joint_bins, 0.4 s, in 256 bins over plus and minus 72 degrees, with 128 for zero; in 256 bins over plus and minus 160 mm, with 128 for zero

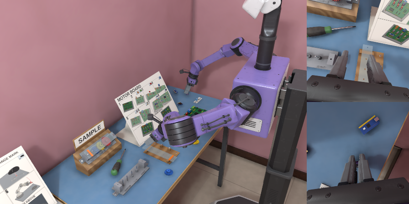R joints 94 52 43 63 120 42 -48, 604 -451 29, 30 16 -94, 46 -89 0, 10. L joints 114 68 37 132 13 58 72, 479 251 125, 64 -5 -77, -7 -100 0, 45. Torso joints 789. Base. Camera -113 1157 987, 46 -73 -51, -86 -51 -4

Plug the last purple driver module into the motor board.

136 130 123 134 124 128 138 17 128 128 128 128 128 128 128 122 128 128 128 128
